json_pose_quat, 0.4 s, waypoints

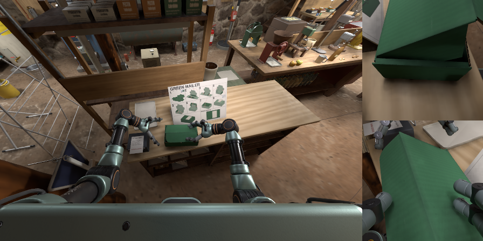R 504 -50 996, 20 83 -53, 97 -23 0, 68, tips 0 -43 145, 12 42 147, -12 42 147. L 539 137 950, 2 -73 -68, -100 -3 0, 126, tips 0 91 135, 12 -92 136, -12 -91 135. Base. Head 0 53. Camera 128 1 1618, 60 0 -80, 0 -100 0
{"right": {"position": [0.504, -0.050, 0.996], "rotation": [0.300, -0.685, -0.543, -0.381], "gripper": 0.068, "thumb": [0.000, -0.043, 0.145], "index": [0.012, 0.042, 0.147], "middle": [-0.012, 0.042, 0.147]}, "left": {"position": [0.539, 0.137, 0.950], "rotation": [0.280, 0.658, -0.637, 0.288], "gripper": 0.126, "thumb": [0.000, 0.091, 0.135], "index": [0.012, -0.092, 0.136], "middle": [-0.012, -0.091, 0.135]}, "base": [0.000, 0.000, 0.000], "head": [0.000, 0.926]}

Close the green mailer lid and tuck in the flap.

{"right": {"position": [0.504, -0.050, 0.994]}, "left": {"position": [0.541, 0.115, 0.924], "rotation": [0.276, 0.658, -0.639, 0.288], "thumb": [0.000, 0.072, 0.146], "index": [0.012, -0.073, 0.146], "middle": [-0.012, -0.072, 0.146]}, "base": [0.000, 0.000, 0.001]}
